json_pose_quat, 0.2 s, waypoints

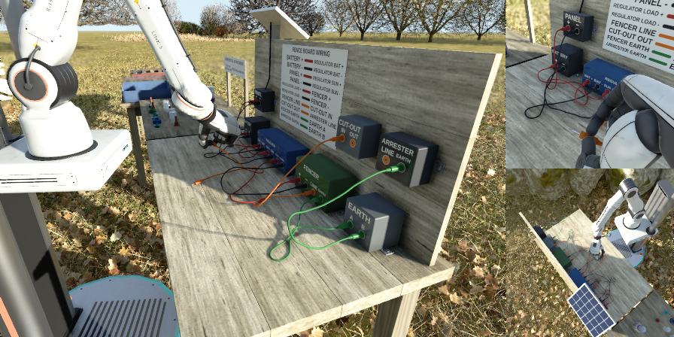R 453 202 127, -23 40 -88, 80 60 6, 0, tips 25 53 154, 26 78 156, 9 64 89, -14 62 79, -32 60 72. Base. Camera 520 -806 495, 6 91 -42, 100 -7 0
{"arm": {"position": [0.453, 0.202, 0.127], "rotation": [0.199, -0.429, -0.871, -0.134], "gripper": 0.000, "thumb": [0.025, 0.053, 0.154], "index": [0.026, 0.078, 0.156], "middle": [0.009, 0.064, 0.089], "ring": [-0.014, 0.062, 0.079], "little": [-0.032, 0.060, 0.072]}, "base": [0.000, 0.000, 0.000]}

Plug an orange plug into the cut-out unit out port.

{"arm": {"position": [0.477, 0.188, 0.147], "rotation": [0.189, -0.492, -0.834, -0.162], "thumb": [0.029, 0.077, 0.140], "index": [0.031, 0.056, 0.142], "middle": [0.009, 0.064, 0.088], "ring": [-0.015, 0.062, 0.079], "little": [-0.031, 0.060, 0.071]}}
